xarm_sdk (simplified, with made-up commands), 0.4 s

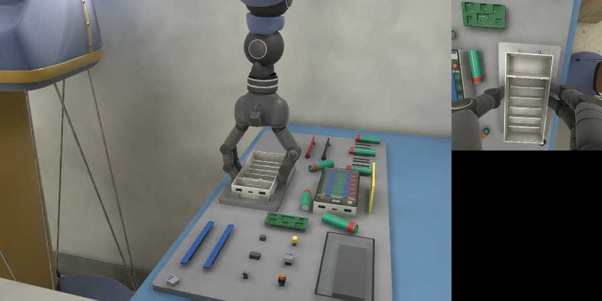R 650 -176 48, -1 1 -100, -99 12 1, 75, tips 0 -49 176, 15 48 178, -15 48 178. Base. Camera 739 -1049 433, -17 92 -36, 98 18 0
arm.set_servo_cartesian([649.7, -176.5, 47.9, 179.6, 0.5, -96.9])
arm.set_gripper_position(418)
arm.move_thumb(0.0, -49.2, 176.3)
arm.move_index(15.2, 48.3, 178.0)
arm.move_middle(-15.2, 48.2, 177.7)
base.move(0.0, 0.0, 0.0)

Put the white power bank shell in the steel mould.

arm.set_servo_cartesian([650.1, -175.8, 44.9, 179.3, -1.3, -96.9])
arm.set_gripper_position(335)
arm.move_thumb(0.0, -36.6, 174.5)
arm.move_index(15.2, 37.4, 177.1)
arm.move_middle(-15.2, 38.4, 176.9)
base.move(0.0, 0.1, 0.0)
